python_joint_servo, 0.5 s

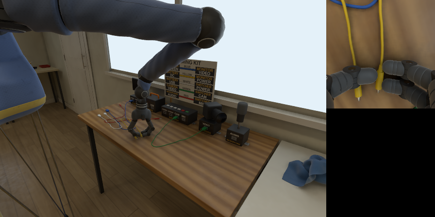R joints 82 59 -118 119 -59 -16 -169, 527 -343 1, -4 6 -100, 70 -71 -7, 6, tips 0 -16 158, 15 12 158, -15 13 158. Torso joints 821. Base. Camera -228 -840 540, 84 39 -38, 42 -91 -1
arm.servo_j([1.438, 1.029, -2.066, 2.079, -1.031, -0.283, -2.947])
arm.gripper.move(0.006)
arm.move_thumb(0.000, -0.016, 0.158)
arm.move_index(0.015, 0.012, 0.158)
arm.move_middle(-0.015, 0.013, 0.158)
torso.move(0.821)
base.move(0.000, 0.000, 0.000)

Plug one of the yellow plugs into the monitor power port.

arm.servo_j([1.429, 1.026, -2.069, 2.073, -1.022, -0.279, -2.954])
arm.gripper.move(0.000)
arm.move_thumb(0.000, -0.011, 0.155)
arm.move_index(0.015, 0.007, 0.158)
arm.move_middle(-0.015, 0.011, 0.158)
